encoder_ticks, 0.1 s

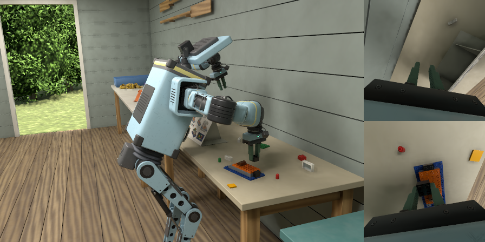R joints 108 95 -98 135 -101 77 -65, 310 -409 89, 0 1 -100, -96 -29 0, 30. L joints 145 62 -96 119 -84 91 -19, 474 295 327, 31 0 -95, -92 -25 -30, 24. Torso joints 401. Base. Camera -422 -1671 615, 28 93 -23, 95 -30 -4
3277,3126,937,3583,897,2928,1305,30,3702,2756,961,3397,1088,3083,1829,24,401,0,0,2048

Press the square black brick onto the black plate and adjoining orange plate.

3282,3169,897,3559,876,2897,1260,0,3702,2755,968,3394,1089,3088,1828,24,399,0,0,2048
